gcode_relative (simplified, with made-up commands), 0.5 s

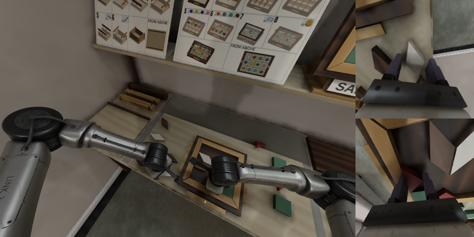R 355 -127 53, 0 0 -100, 94 -34 0, 37. L 387 96 39, 0 0 -100, -74 67 0, 56. Base. Head 5 51. Camera 236 7 617, 63 6 -78, 9 -100 0

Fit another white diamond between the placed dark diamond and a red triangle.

T1 G91 G1 X0.0 Y0.0 Z0.0 A0.0 B0.0 C0.0 S51.7
T2 G91 G1 X0.0 Y0.0 Z-0.2 A0.0 B0.0 C0.0 S28.0
